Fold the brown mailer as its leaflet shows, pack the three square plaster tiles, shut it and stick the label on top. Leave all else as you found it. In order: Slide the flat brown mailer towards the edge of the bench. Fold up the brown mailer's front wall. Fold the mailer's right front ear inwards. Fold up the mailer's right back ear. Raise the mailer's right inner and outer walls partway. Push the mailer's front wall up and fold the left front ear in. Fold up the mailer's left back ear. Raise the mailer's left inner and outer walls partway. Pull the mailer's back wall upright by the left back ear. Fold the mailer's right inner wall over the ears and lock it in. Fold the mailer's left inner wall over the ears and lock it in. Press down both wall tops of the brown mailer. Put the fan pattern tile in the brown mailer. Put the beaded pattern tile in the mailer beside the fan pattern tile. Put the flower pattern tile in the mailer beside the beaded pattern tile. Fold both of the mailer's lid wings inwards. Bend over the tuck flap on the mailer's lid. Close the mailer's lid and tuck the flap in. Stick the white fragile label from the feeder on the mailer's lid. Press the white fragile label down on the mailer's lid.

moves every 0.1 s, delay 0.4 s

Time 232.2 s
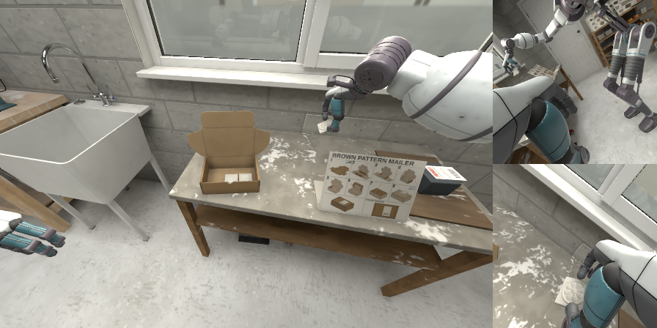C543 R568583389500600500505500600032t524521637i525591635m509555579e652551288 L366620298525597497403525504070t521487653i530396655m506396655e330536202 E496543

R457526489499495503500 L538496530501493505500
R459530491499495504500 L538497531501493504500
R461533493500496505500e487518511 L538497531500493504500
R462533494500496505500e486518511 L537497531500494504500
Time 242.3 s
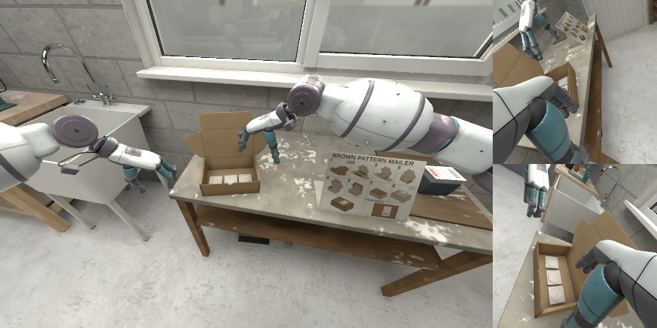C543 R510599372500600501411500546119t521487652i530629654m506630655e633558307 L423614347500600501404500473070t521487653i530396655m506396655e337546249 E496543

R501491507503476499500t500511500i500490500m500489500 L527474529506525500500e529495548
R501491507504476499500t500506500i500490500m500489500 L527474529506525500500e530494545
R502491507504476500500t500506500i500490500m500489500 L528474530506525500500e534493546
R503492508504476500500t500504500i500499500m500499500 L527475532506524501500
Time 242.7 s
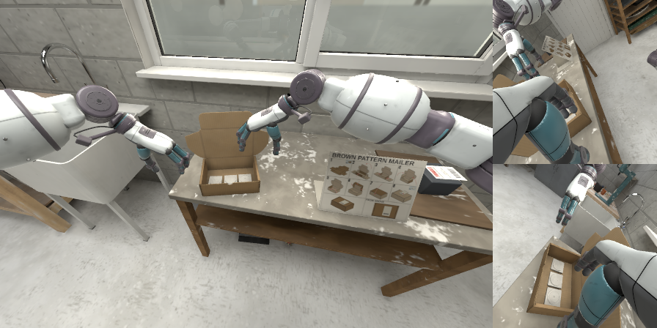C543 R511596375499600507401498513096t522502653i530618655m506619655e630558309 L435602359502600509400501509070t521487653i530396655m506396655e346545269 E496543

R503492508504476499500t500516499i500495500m500498499 L525478535505522501500
R502492509503476499500t500501500i500499500m500498500 L518485537504517501500
R501492511503476499500t500499500i500496500m500495500 L509493538503511501500e534495531
R501493513504476499500i500497499 L502500537e529496525
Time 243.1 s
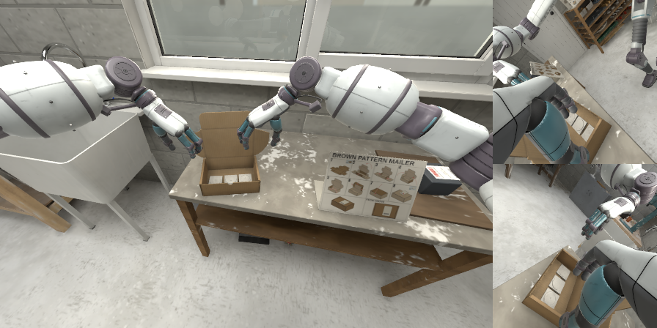C543 R512592379496599512402498478077t522510653i530607655m506607655e625559313 L446591372507598516410499544070t521487653i530396655m506396655e359542287 E496543

R501493516504477499500i500498500 L498503534e524498519
R501495522503479499500i500499500 L498504521e515500512
R500497528503483498500
R498501531502491498500
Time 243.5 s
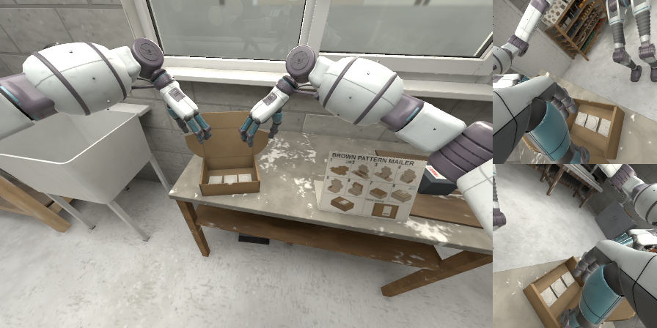C543 R513589383491598515416501446071t522514653i530604655m506604654e616558319 L451587388509598519420496559070t521487653i530396655m506396655e373541301 E496543

R497502530e475491513
R498502520 L499500500500500500500
hold
R501500502
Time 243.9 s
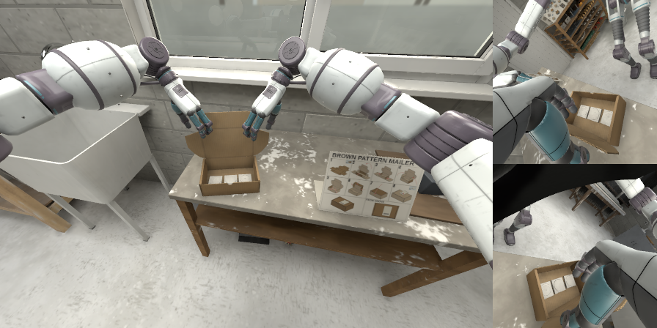C543 R512588393487598516431503427070t522513653i530603655m506604654e604556325 L451588393509598519419496559070t521487653i530396655m506396655e377541304 E496543

hold
hold
hold
hold
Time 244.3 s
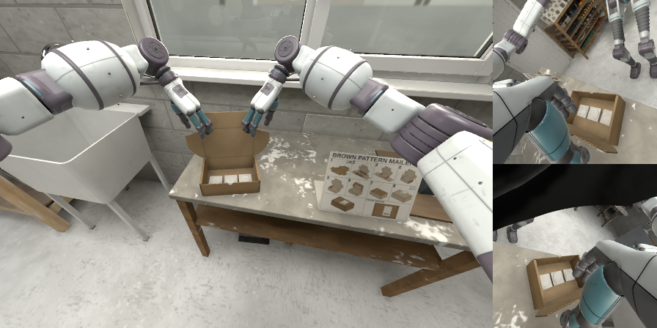C543 R512588399488598517431504428070t522513653i530603655m506604654e600554327 L451588393509598519419496559070t521487653i530396655m506396655e377541304 E496543

L500500501
hold
hold
hold
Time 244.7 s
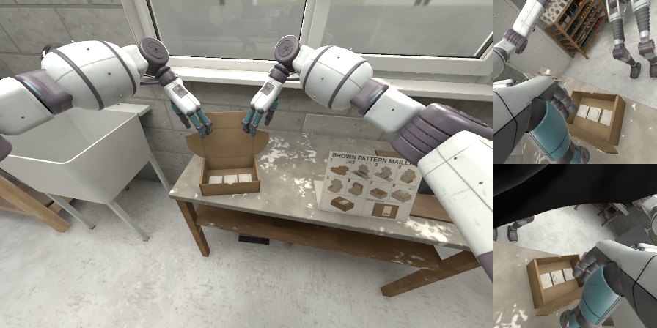C543 R512588399489598517431505428070t522513653i530603655m506604654e601554327 L451588393509598519419496559070t521487653i530396655m506396655e377541304 E496543

R499508501 L500509500
R499517501499500500500 L500517501499499500500
R498523502 L499523502
R498522502499500500500 L499521503499499500500
R498521502499500500500 L500521501e502507502
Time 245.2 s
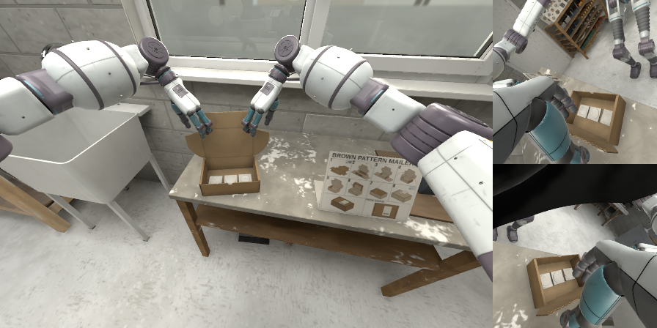C543 R512588399489598517431505428070t522513653i530603655m506604654e600555327 L451588393509598519419496559070t521487653i530396655m506396655e377541305 E496543

R499518501499500500500 L500519500499499500500e502506502
R500512500 L500511500e501504501
R500505500 Le500502500
hold
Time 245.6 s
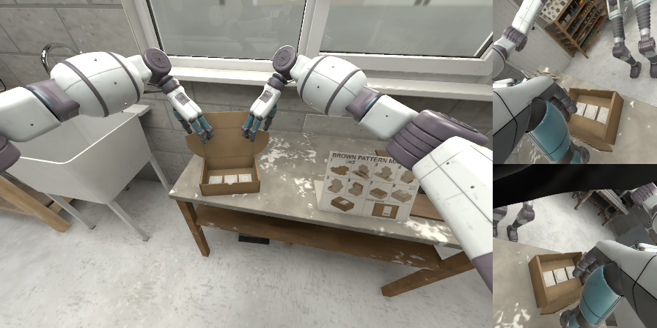C543 R511597399489598516431504428070t522513653i530603655m506604654e599559327 L450597394509598517419497558070t521487653i530396655m506396655e378546305 E496543

L500500500
R500500500500502500500t500501500i500498500m500498500 L500500500500498499500t500498500i500502500m500502500
R499500499501512500500t500505500i500495500m500495500 L502500500501489499500t500494500i500505500m500505500
R497501497502523501500t500508500i500492500m500492500e526503488 L504500498502479500500t500491500i500508500m500509500
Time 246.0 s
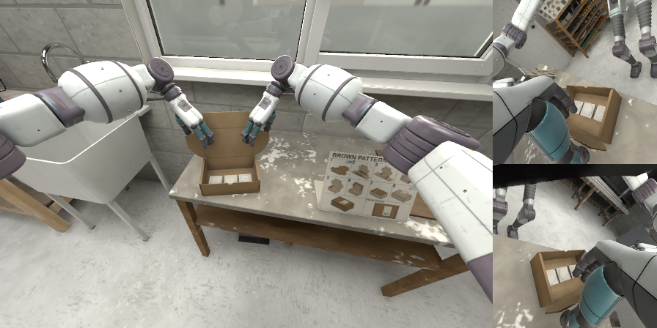C543 R511601400489598515431503428070t522513653i530603655m506604654e598561327 L450601394508598517418497557070t521487653i530396655m506396655e378547305 E496543

R497500493502528501500t500511500i500490500m500490500 L504500494502473500500t500489500i500510500m500511500
R499498490501529501500t500511500i500489500m500489500 L503498491501472500500t500489500i500511500m500511500e472493476
R499499489500528501500t500510500i500489500m500489500 L502499490500472499500t500503500i500511500m500512500e474492477
R497499490499527502500t501503499i500498499m500499499 L504499491499472498500t501497500i500502500m500502499e478491480
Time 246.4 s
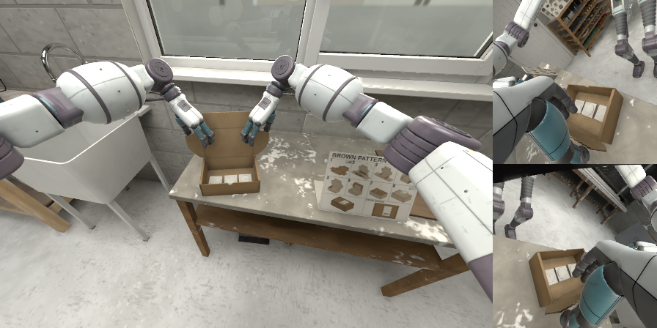C543 R511602400491598517423504436065t522515653i530600655m506601655e603561325 L451601394507598518413497549064t521484653i530400655m506400655e374547302 E496543

R495499490498528504500t503514497i500493498m500497498 L505499491498471495500t503484497i500507498m500504497
R494498490497529507500t504524494i500487496m500494497e525500484 L507497492498471493500t505469493i500513496m500507496
R492496490498528510500t505527493i500484496m500492498 L509496492500471491500t505469492i500516495m500509497
R490496491500526511500t504527492i500483496m500488498 L511496493501473490500t504473492i500516496m500512498
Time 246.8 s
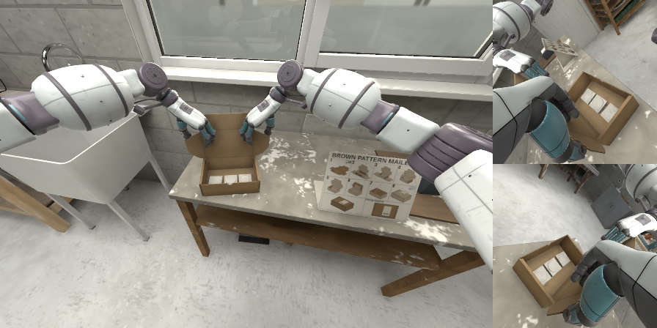C543 R510601397498598520404504471042t519526653i530587655m506590655e614562320 L452601391499598520401496512047t519479653i530413655m506410656e365544294 E496543

R488498491501522511500t503519494i500488497m500490498 L513497494503478489500t503481494i500511497m500510498
R486498493503516511500t501511497i500492499m500492499 L515497495505484489500t502488497i500508499m500509499e487498484
R485498494505510511500t501505499i500496500m500497501 L515498496507490489500t502493499i500505500m499504501e489501486
R485498494506505511500t502501501i500498501m499502503 L515498497508495489500t502497500i500503500m499499503
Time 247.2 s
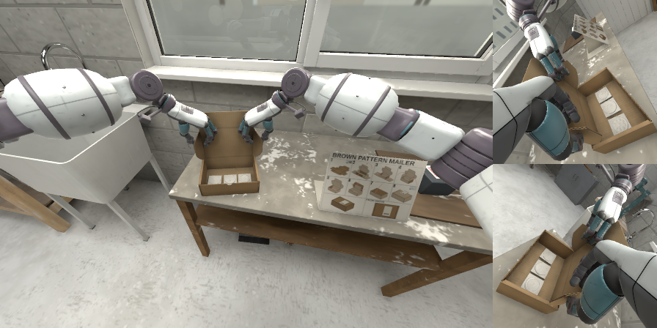C543 R508600393496598517401494511013t522545649i530573650m506583652e624562313 L455600388500598518404506471012t522454648i530427650m507417652e358542286 E496543

R488499495506500510500t503499501i500499501m499506504 L513499498507500491500t502500501i500501501m499495504
R491499498506498507500t503497502i500501501 L510499500506502494500t502502501i500499501m500494503
R495500500503498504500t501497501i500502501 L505499501504502497500t502502502i500499501m500498502
Rt500499501m500497500 Lt501502501i500498501m500503500
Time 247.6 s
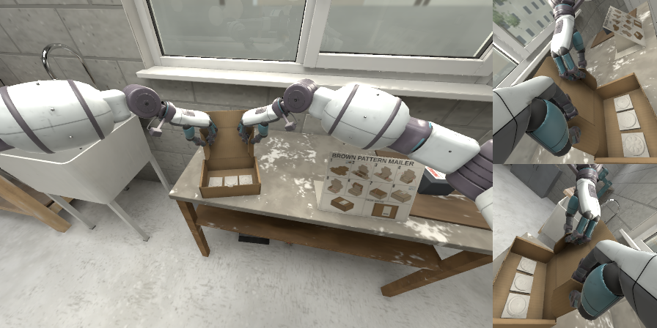C543 R502599391486596523407479530002t520549649i530569651m507572651e628566309 L460599387510596526414522454001t521451649i530430651m506429651e353543281 E496543

Rt499493502i500508502m500501501 Lt499508503i500492502m500498500
Rt498489502i500511501m500505500 Lt499513502i500489502m500493500
Rt499487501i500510501m500507500 Lt499514502i500490501m500491500
Rt499490501m500505500 Lt500511500m500495500
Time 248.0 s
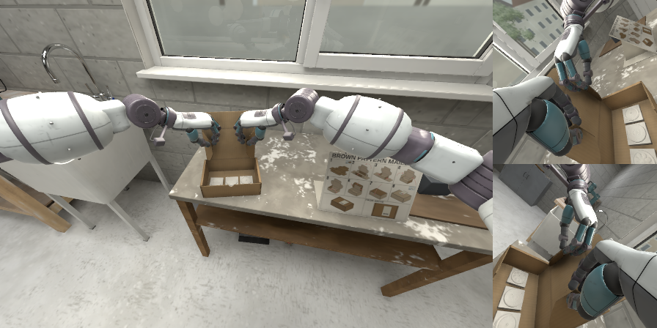C543 R499599390478593528409470528011t523543651i530571653m506577654e629569307 L464599387517593532415531457008t522455651i530429653m506424654e353546279 E496543

hold
R501500500i500501500m500501500 L499500500
R506501502497502496500t500496499i500504500m500504500 L494501500496497504500t500503500i500496500m500496500
R513502504494504491500i500504500m500504500 L487503501492495508500t500503500
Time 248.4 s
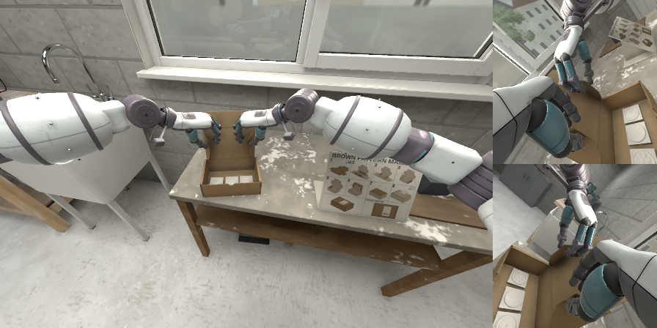C543 R499599390477593528409469527031t521531653i530582654m506582654e629569307 L464599387518593532415531457031t521469654i530418655m506418654e353546279 E496543

R516502506493499488500t501498499 L483503503491501511500t500502500
R517503507494490487500t501501500 L481503504492510512500t500499500
R516502508496479488500t501501500i500499500 L482502505494521511500t500497500i500499500e511509513
R516501507499471490500t501507499i500497499m500499499 L484502504497529510500t501495500i500501500m500501500e514517516
